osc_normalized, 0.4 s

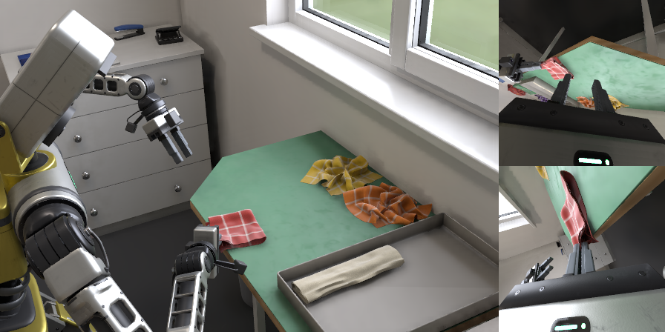R 400 -21 26, 54 75 -37, -21 -30 -93, 3. L 419 231 128, 28 -50 -82, 74 66 -15, 40. Base. Camera 20 -1078 875, 35 79 -50, 90 -44 -5

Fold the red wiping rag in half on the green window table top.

[0.006, -0.031, 0.027, 0.000, 0.000, 0.000, 1.00, 0.000, 0.000, 0.000, 0.000, 0.000, 0.000, 0.26, 0.000, 0.000, 0.000]
